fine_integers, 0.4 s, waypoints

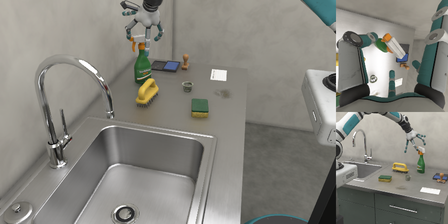R 795 -276 240, 37 -40 -84, -70 -72 3, 109, tips 0 -61 146, 111 -36 131, 39 54 146, -36 49 147, -110 -36 132. Camera 396 866 607, 20 -82 -53, -97 -25 1
79484,-27639,23951,26008,-10411,7505,10949,0,-6107,14619,11140,-3628,13053,3891,5350,14648,-3578,4941,14694,-11015,-3569,13176

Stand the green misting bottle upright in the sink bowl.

80335,-31610,27174,28531,-6581,7285,8897,0,-4914,14620,11345,-3684,12848,3213,4389,14646,-2888,3966,14654,-11236,-3633,12940
